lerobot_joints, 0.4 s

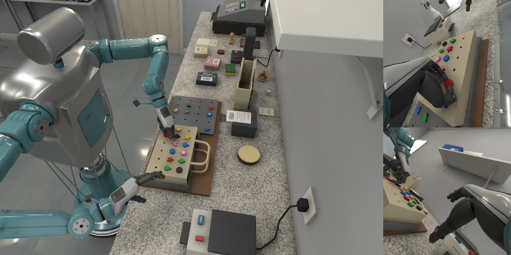R joints 9 95 -25 112 -141 -30 -139, 489 -316 154, 58 52 -63, 45 45 77, 96, tips 15 -12 123, 21 106 124, 4 106 125. L joints 99 24 -94 110 63 -60 51, 465 -19 84, -2 -1 -100, -73 68 1, 11, tips 18 -29 107, 18 -64 108, 6 -45 66. Torso joints 296. Base. Camera 688 -697 859, -12 69 -72, 99 17 0
{"right_j1.pos": 9.2, "right_j2.pos": 95.1, "right_j3.pos": -24.9, "right_j4.pos": 112.1, "right_j5.pos": -141.2, "right_j6.pos": -29.5, "right_j7.pos": -139.4, "right_grip.pos": 100, "right_thumb_x.pos": 15.0, "right_thumb_y.pos": -12.0, "right_thumb_z.pos": 123.1, "right_index_x.pos": 21.2, "right_index_y.pos": 105.6, "right_index_z.pos": 124.2, "right_middle_x.pos": 4.0, "right_middle_y.pos": 106.3, "right_middle_z.pos": 125.3, "left_j1.pos": 98.9, "left_j2.pos": 24.5, "left_j3.pos": -94.4, "left_j4.pos": 110.4, "left_j5.pos": 62.7, "left_j6.pos": -60.0, "left_j7.pos": 51.2, "left_grip.pos": 11, "left_thumb_x.pos": 17.5, "left_thumb_y.pos": -28.7, "left_thumb_z.pos": 106.7, "left_index_x.pos": 17.5, "left_index_y.pos": -63.8, "left_index_z.pos": 108.4, "left_middle_x.pos": 6.4, "left_middle_y.pos": -44.5, "left_middle_z.pos": 65.5, "t1.pos": 296.5, "forward.pos": 0.0, "left.pos": 0.0, "turn_left.pos": 0.0}

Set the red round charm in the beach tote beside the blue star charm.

{"right_j1.pos": 9.2, "right_j2.pos": 95.1, "right_j3.pos": -25.0, "right_j4.pos": 112.1, "right_j5.pos": -141.1, "right_j6.pos": -29.5, "right_j7.pos": -139.4, "right_grip.pos": 100, "right_thumb_x.pos": 15.0, "right_thumb_y.pos": -12.0, "right_thumb_z.pos": 123.1, "right_index_x.pos": 21.2, "right_index_y.pos": 105.6, "right_index_z.pos": 124.3, "right_middle_x.pos": 4.0, "right_middle_y.pos": 106.3, "right_middle_z.pos": 125.3, "left_j1.pos": 98.8, "left_j2.pos": 24.5, "left_j3.pos": -94.4, "left_j4.pos": 110.4, "left_j5.pos": 62.6, "left_j6.pos": -59.9, "left_j7.pos": 51.2, "left_grip.pos": 15, "left_thumb_x.pos": 17.6, "left_thumb_y.pos": -25.6, "left_thumb_z.pos": 106.4, "left_index_x.pos": 17.5, "left_index_y.pos": -66.4, "left_index_z.pos": 108.6, "left_middle_x.pos": 6.4, "left_middle_y.pos": -44.6, "left_middle_z.pos": 65.6, "t1.pos": 296.4, "forward.pos": 0.0, "left.pos": 0.1, "turn_left.pos": 0.0}
